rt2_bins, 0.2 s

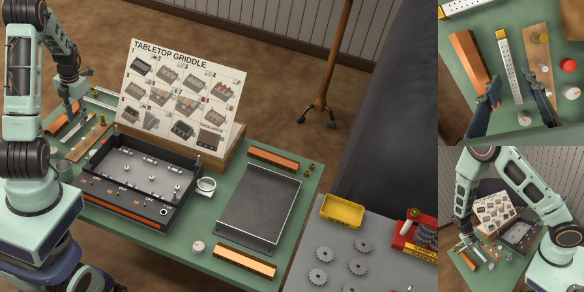R 471 171 57, 0 0 -100, -6 -100 0, 44. Base. Camera -604 -692 1241, 69 20 -70, 35 -93 8

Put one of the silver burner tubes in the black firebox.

0 129 128 114 128 128 126 174 128 128 128
